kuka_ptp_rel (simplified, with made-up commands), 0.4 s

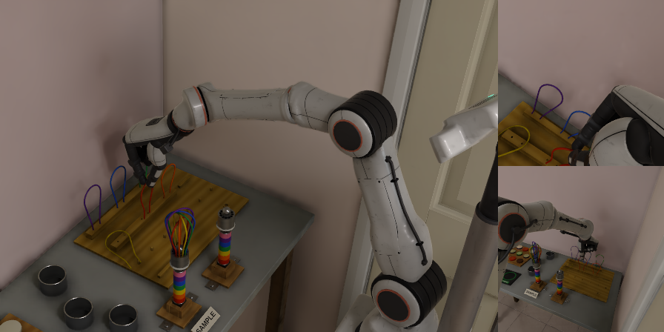R joints 9 21 95 4 32 -27, 740 -67 142, 1 0 -100, 100 0 1, 0, tips 21 56 177, 23 76 179, 9 62 98, -14 57 87, -30 57 79. Torso joints 510. Base. Camera -148 1135 1395, 36 -69 -63, -86 -50 6

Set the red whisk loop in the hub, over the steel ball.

PTP_REL {A1 -0.78, A2 -11.23, A3 5.02, A4 -6.98, A5 7.41, A6 4.91}
SET_middle({middle_x 0.0, middle_y 0.1, middle_z -3.0})
SET_ring({ring_x -0.8, ring_y 2.6, ring_z -3.4})
SET_little({little_x -0.5, little_y 0.4, little_z -1.7})
